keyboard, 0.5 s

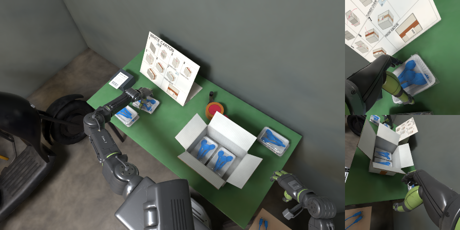R 378 1043 175, 0 100 1, -36 -1 93, 71, tips 15 4 124, 21 89 126, 4 90 125, -13 91 122, -28 92 108. L -253 1269 763, -15 99 1, -55 -7 -83, 96, tips 15 17 120, 21 -104 125, 4 -109 124, -13 -108 121, -28 -105 102. Base. Camera 1311, -6 89 46, 100 7 0

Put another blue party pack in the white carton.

L> x7 thumb 0 -6 2 index 0 5 1 middle -1 3 0 ring 0 1 0 little 0 2 0
